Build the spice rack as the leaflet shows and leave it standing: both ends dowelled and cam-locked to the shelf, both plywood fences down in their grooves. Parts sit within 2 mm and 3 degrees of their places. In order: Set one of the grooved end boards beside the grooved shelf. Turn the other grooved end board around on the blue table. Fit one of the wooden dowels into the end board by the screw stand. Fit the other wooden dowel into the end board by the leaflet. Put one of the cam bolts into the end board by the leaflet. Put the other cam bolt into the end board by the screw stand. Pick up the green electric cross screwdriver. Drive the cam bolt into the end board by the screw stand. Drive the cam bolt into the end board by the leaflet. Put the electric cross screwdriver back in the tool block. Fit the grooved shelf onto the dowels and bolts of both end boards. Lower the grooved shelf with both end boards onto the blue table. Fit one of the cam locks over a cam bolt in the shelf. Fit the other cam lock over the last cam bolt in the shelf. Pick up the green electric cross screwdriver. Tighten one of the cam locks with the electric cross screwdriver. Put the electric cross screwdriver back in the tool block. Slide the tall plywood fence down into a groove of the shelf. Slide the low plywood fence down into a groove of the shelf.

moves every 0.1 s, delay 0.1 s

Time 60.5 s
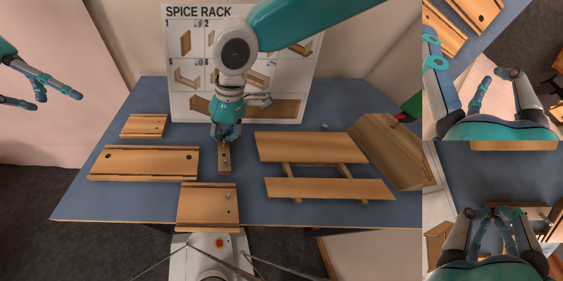C551 R510573316500600500427500432012t500488623i513500623m500514623r487500623e573485305 L413544312500600500498500400010t500512624i596500609m500489623r407500611e367463262 E495552

Rt500505500i495500500m500495500r505500500
Rt500505500i495500500m500495500r505500500
Rt500501499i498500499m500498499r502500499
Rt500505496i492500495m500492495r508500495
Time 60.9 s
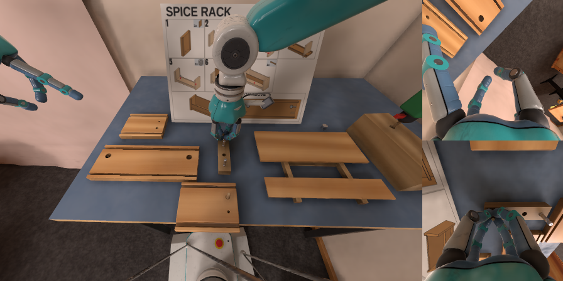C551 R510573316500600500427500432005t500493624i509500624m500511624r490500624e573485305 L413544312500600500498500400010t500512624i596500609m500489623r407500611e367463262 E495552

Rt500509494i486500491m500486491r514500491
Rt500511493i484500490m500483490r516500490
hold
hold
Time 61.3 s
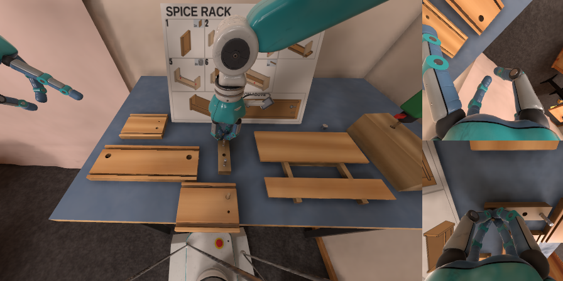C551 R510573316500600500427500432003t500494623i507500623m500510623r491500623e573485305 L413544312500600500498500400010t500512624i596500609m500489623r407500611e367463262 E495552

R500494500500500499500m500484491
R501488500
R500478500
R500471499
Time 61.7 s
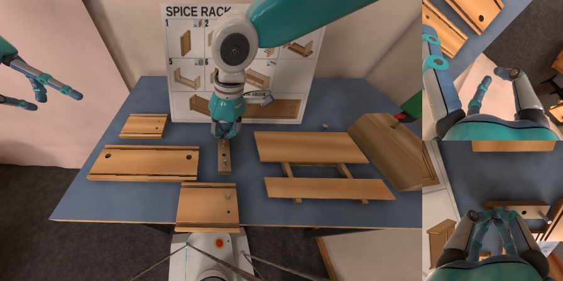C551 R510571316500600500427500432002t500494622i507500623m500510623r491500623e573483305 L413544312500600500498500400010t500512624i596500609m500489623r407500611e367463262 E495552

R500468500
R500470499
R500481499
hold
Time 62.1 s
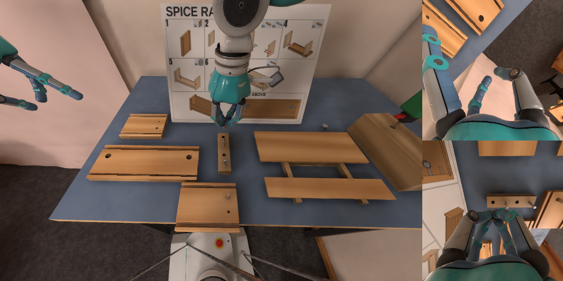C551 R510559316500600500427500432002t500494622i507500623m500510623r491500623e576476307 L413544312500600500498500400010t500512624i596500609m500489623r407500611e367463262 E495552

hold
hold
hold
R501498499 B500500501
Rt500509495i486501491m500483490r515501491 B500500509
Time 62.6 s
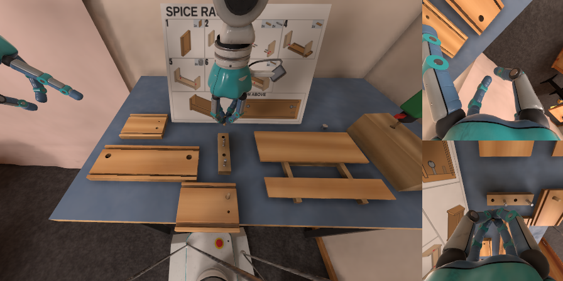C551 R510557316500600500427500432002t500494622i507500623m500510623r491500623e576475307 L413544312500600500498500400010t500512624i596500609m500489623r407500611e367463262 E495552

B499500525
R499499499 L499498498 B498500543
B498502555
R499499499 B498504561
